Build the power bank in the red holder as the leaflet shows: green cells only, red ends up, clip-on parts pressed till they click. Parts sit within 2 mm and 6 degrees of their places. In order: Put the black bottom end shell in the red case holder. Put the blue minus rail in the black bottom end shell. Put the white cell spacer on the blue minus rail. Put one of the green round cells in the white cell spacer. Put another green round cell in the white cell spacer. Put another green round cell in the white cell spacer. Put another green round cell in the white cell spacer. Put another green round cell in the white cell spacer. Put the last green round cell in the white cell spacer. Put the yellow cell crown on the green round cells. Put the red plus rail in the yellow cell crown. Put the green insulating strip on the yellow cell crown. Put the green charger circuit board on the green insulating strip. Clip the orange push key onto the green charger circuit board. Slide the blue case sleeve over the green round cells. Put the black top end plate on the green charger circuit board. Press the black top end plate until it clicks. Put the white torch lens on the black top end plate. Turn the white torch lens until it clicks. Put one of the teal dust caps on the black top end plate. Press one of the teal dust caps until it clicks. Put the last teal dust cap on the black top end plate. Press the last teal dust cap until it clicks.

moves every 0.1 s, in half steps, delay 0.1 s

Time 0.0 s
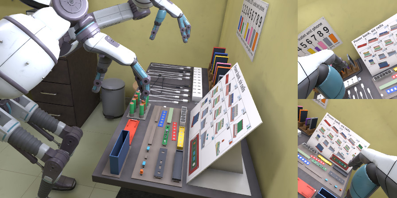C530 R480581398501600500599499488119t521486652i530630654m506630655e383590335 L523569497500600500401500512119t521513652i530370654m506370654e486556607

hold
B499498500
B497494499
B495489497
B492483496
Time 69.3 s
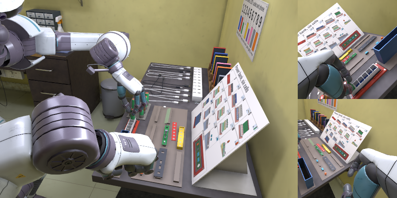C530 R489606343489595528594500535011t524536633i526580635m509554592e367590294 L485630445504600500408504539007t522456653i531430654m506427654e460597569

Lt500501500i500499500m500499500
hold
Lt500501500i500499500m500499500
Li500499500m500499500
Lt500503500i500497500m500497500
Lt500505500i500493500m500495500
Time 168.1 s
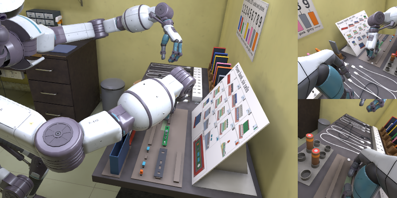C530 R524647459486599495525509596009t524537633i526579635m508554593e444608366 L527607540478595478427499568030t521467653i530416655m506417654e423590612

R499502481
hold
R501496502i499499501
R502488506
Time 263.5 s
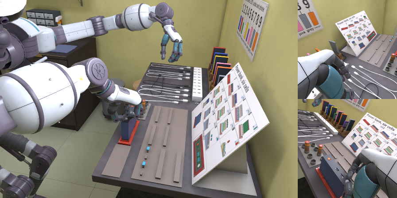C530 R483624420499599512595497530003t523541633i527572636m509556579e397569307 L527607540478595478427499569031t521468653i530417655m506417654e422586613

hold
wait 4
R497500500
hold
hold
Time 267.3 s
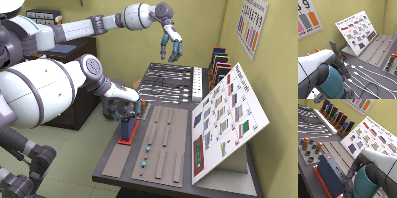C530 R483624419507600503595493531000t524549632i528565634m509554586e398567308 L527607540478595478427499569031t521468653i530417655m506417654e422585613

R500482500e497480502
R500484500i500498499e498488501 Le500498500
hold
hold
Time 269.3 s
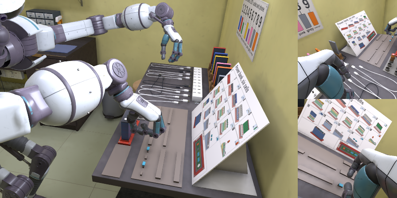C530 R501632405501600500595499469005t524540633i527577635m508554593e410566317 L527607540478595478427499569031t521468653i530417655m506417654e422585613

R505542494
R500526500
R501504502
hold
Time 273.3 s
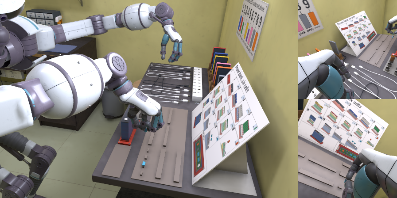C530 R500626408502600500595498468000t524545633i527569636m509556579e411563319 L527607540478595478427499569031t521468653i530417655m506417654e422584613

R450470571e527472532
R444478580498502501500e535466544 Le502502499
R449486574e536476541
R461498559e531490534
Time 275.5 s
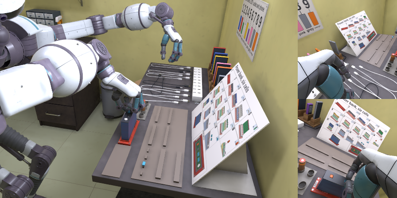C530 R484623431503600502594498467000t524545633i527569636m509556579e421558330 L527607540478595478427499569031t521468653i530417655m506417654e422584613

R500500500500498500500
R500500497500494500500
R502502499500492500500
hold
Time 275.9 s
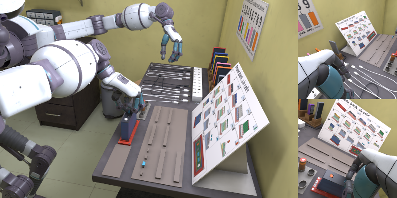C530 R484623431503600502595498470000t524545633i527569636m509556579e420559329 L527607540478595478427499569031t521468653i530417655m506417654e422584613

R501500502500500500500
R501500502500506500500
R501500502500510500500
R500500503500512500500
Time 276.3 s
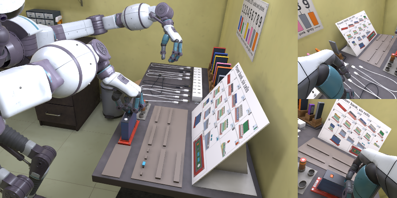C530 R484623431503600502595498468000t524545633i527569636m509556579e421559329 L527607540478595478427499569031t521468653i530417655m506417654e422584613

R498500501500510500500
R498502501500506500500
R497502500
R499500498500496500500
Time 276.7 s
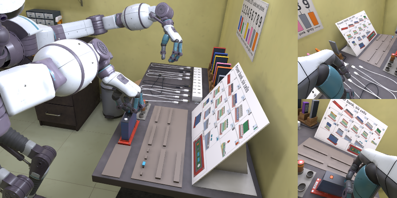C530 R484623431503600502593498463000t524545633i527569636m509556579e422559331 L527607540478595478427499569031t521468653i530417655m506417654e422584613

R500500500500492500500
R502502499500494500500
R502500499500496500500
hold
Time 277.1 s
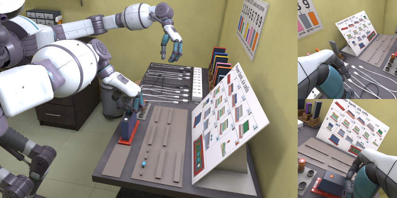C530 R484623431503600502594498466000t524545633i527569636m509556579e421559330 L527607540478595478427499569031t521468653i530417655m506417654e422584613

hold
R500502500t501504499i501496498
Rt500501499i500499499
Rt500499500i500501500
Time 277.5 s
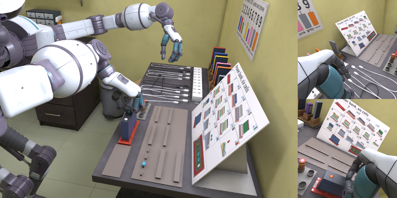C530 R484623431503600502594498467000t524545633i527569636m509556579e421559330 L527607540478595478427499569031t521468653i530417655m506417654e422584613

hold
Rt500498500i500501500
Rt500496500i499505500m500499506
Rm500500507
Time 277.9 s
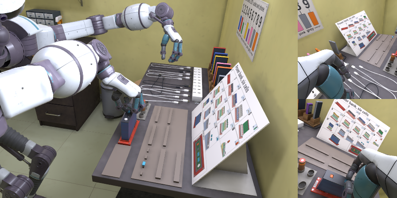C530 R484624431503600502594498467000t524544633i527570636m509555579e421559330 L527607540478595478427499569031t521468653i530417655m506417654e422584613

Rt500499500m500500507
Rm500500507
Rm500499506
Rm500500503
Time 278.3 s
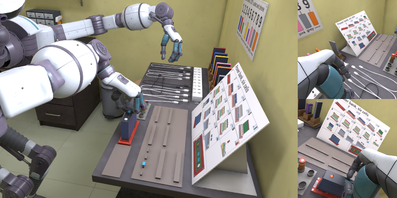C530 R484624431503600502594498467003t524542633i527575636m509555590e421559330 L527607540478595478427499569031t521468653i530417655m506417654e422584613

Rm500500502
hold
R500498500
R500494500499500498500
R499492498496500498500
R499494498495500496500e501486504
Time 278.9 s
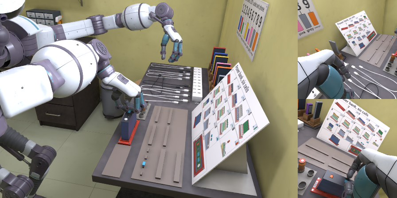C530 R484623431503600502594497467002t524542633i527575636m509554592e421559330 L527607540478595478427499569031t521468653i530417655m506417654e422584613

R499498498494500495500
hold
R500502500
hold
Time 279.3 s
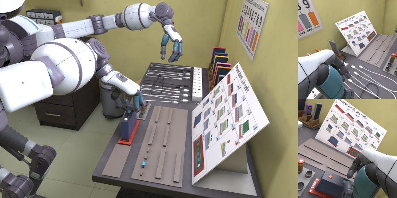C530 R484622431506600498594493467002t524542633i527575636m509554592e421557331 L527607540478595478427499569031t521468653i530417655m506417654e422584613

Rt500503500i500496500
Rt501505500i501494500
Rt500505500
Rt500504500i501494500
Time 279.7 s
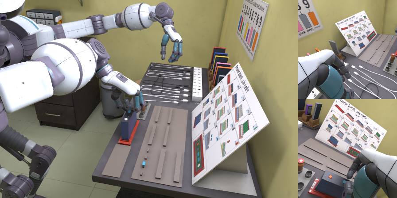C530 R484622431506600498594493467000t524544633i527571636m509554592e422557331 L527607540478595478427499569031t521468653i530417655m506417654e422584613

Rt500503500
Rt500503500
R500504500t500499500i500499499
R500510500t500501499i500497498m500500499
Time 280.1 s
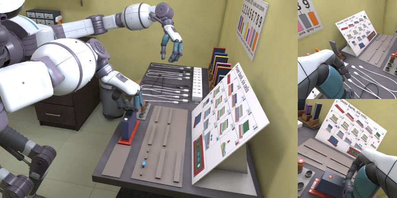C530 R484622431506600498594493467000t524548634i528566636m509554592e422557331 L527607540478595478427499569031t521468653i530417655m506417654e422584613

R500516500t500502499m500500496
R500518500
R497518500m500500496
Rm500500497
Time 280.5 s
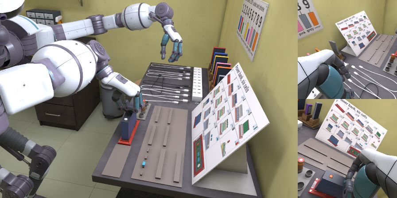C530 R484624431507600498594493467000t524549633i528565635m509554589e422558331 L527607540478595478427499569031t521468653i530417655m506417654e422584613

R499512498
R500502500
R500494500
R500486500m500500499e497484502
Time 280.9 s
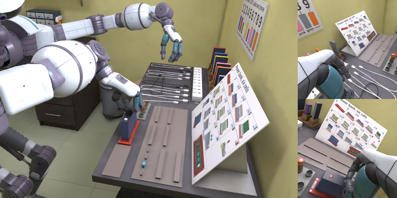C530 R484624431506600498594493467000t524549633i528565635m509554586e422558331 L527607540478595478427499569031t521468653i530417655m506417654e422584613

R500482500
hold
hold
hold
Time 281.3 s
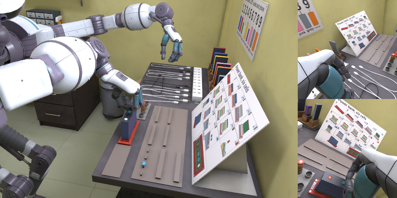C530 R484621431506600498594493467000t524549633i528565635m509554585e421556331 L527607540478595478427499569031t521468653i530417655m506417654e422584613

hold
hold
R501482494
R505468482
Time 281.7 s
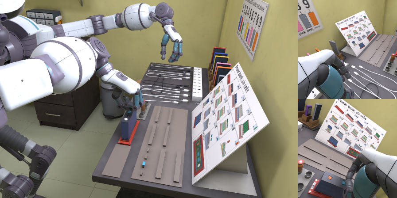C530 R484621431506600498594493467000t524549633i528565635m509554585e421556331 L527607540478595478427499569031t521468653i530417655m506417654e422584613

R516480453t500499500i500501500m500500502
R525506424501500502500t500495500i499507500m500500503e453514450
R531526405502498503500t501492500i499510500e443528440
R532530402502498503500t500493500i499509500m500500503e443532442
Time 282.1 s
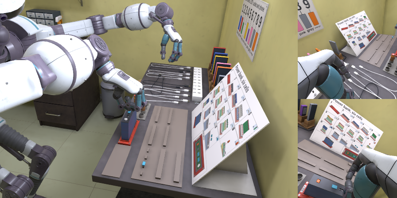C530 R487618422506600498594494467000t524547633i527568635m509554587e415556325 L527607540478595478427499569031t521468653i530417655m506417654e422585613

R532532402502498503500m500500503e443532447
R531532405m500500504e446528454
R531534408501498502500 Le500498500
R529542412501500504500
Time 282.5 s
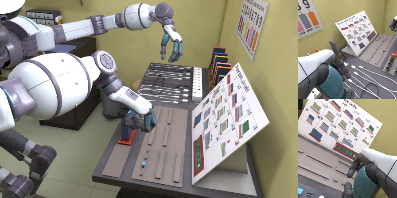C530 R494624401503600499595497468005t524540633i527576635m509554591e404562313 L527607540478595478427499569031t521468653i530417655m506417654e422585613

R524548430501500502500
R513566452
R508558477
R503544493
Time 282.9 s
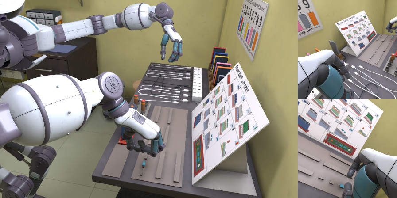C530 R499635386501600500595499469005t524540633i526577635m509554593e397569308 L527607540478595478427499569031t521468653i530417655m506417654e422584613

R500524500
hold
hold
R498500501
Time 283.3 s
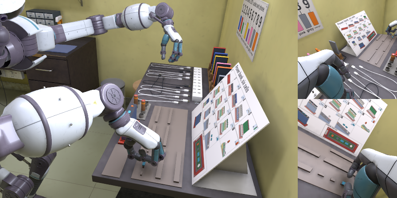C530 R500641385501600500595499469005t524540633i526577635m509554593e397572307 L527607540478595478427499569031t521468653i530417655m506417654e422584613

hold
R500508500
R500514500
R500518500
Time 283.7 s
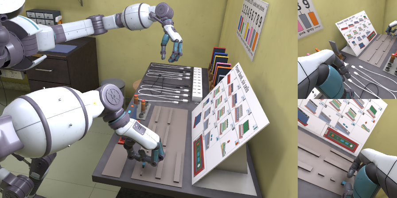C530 R499642385501600500595499469005t524540633i526577635m509554593e397572307 L527607540478595478427499569031t521468653i530417655m506417654e422584613

R501514502
R500508500
R500502500
hold
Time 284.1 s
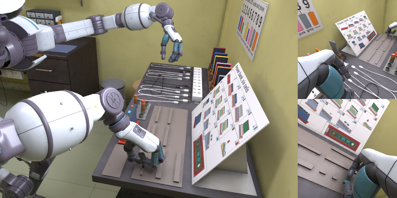C530 R500644386501600500595499469005t524540633i526577635m509554593e397574307 L527607540478595478427499569031t521468653i530417655m506417654e422584613

Rt500503500i500498500
Rt500506500i500495500
hold
Rt500504500i500495500
Rt500503500i500495500
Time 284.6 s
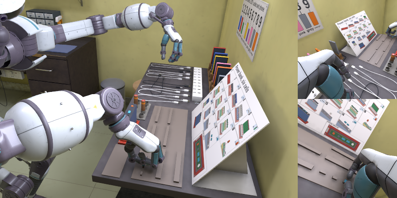C530 R500644386501600500595499469000t524545633i527572635m509554593e397574307 L527607540478595478427499569031t521468653i530417655m506417654e422584613

Rt500503500i500495500
Rt500499499i500499499
Rt501502498i501498498m500500499
Rt501504497i501496497m500499496
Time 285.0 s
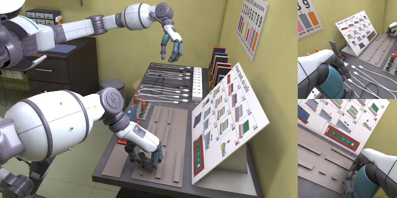C530 R500644386502600500595499469000t524546634i527569636m509554593e397574307 L527607540478595478427499569031t521468653i530417655m506417654e422584613

hold
Rt501505498i501495498m500500496
Rm500500496
Rm500500496
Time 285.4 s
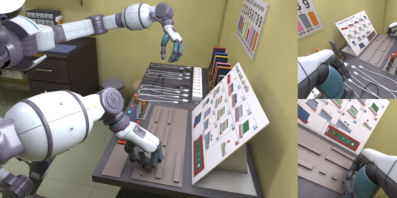C530 R500644386501600500595499469000t524546633i528569635m509554588e397574307 L527607540478595478427499569031t521468653i530417655m506417654e422584613

Rm500500496
hold
R500498500m500500496
R500486500
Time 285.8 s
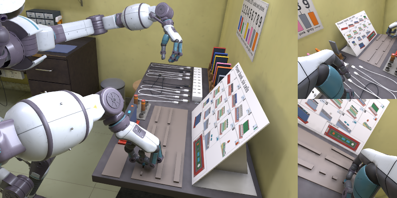C530 R500644386501600500595499469000t524546633i528569636m509554583e397574307 L527607540478595478427499569031t521468653i530417655m506417654e422584613

R498470501
R498462504m500501498e500480503
R497462507e500476503
R495464511e503482505
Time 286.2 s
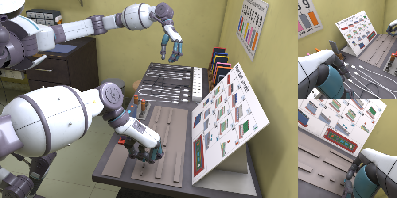C530 R499639386502600500595498469000t524546633i528569636m509554580e397572307 L527607540478595478427499569031t521468653i530417655m506417654e422584613

R496464515e503480505
R492470520
R489464527
R481470543500502500500
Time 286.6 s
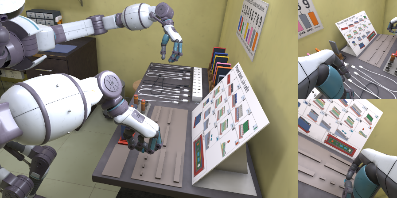C530 R498632389502600500595498469000t524546633i528569636m509555579e398567308 L528607540478595478427499569031t521468653i530417655m506417654e422584613

R477468562
R468470581e540474533
R464470591e546464541
R461470595
